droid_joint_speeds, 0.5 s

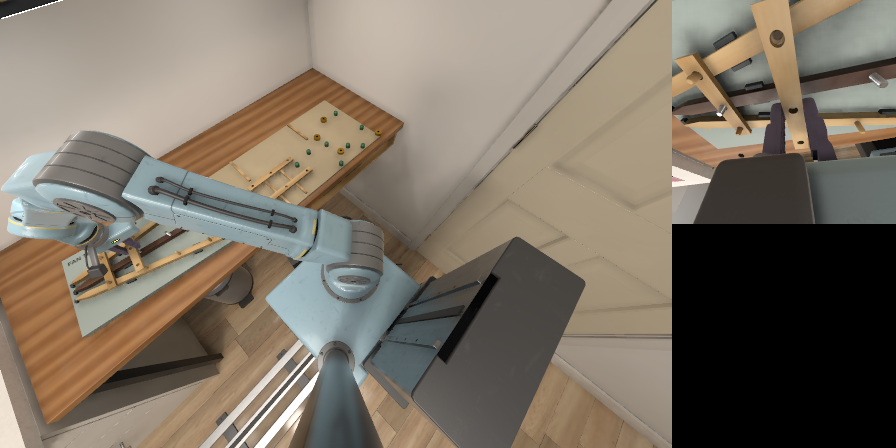R joints -39 54 0 72 -17 63 29, 555 396 948, 0 0 -100, -13 -99 0, 19. Torso joints 580. Base. Camera -17 140 1546, 30 -32 -90, -72 -69 0

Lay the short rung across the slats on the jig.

[0.00, 0.03, 0.00, 0.01, 0.01, -0.05, 0.02, 1.00, 0.000, 0.000, 0.000, 0.000]
